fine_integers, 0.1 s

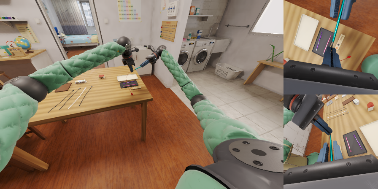R 830 -354 200, -5 90 -43, 96 -7 -27, 16. L 827 -261 178, 26 -25 -93, -97 -6 -25, 3. Camera 143 -41 486, 72 -33 -61, -41 -91 0
83013,-35387,19966,-16582,-12969,-7532,1561,82665,-26070,17846,22157,-21453,5738,335

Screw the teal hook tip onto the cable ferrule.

82759,-35395,19910,-14173,-17191,-11229,1561,82677,-26070,17834,22153,-21452,5736,25
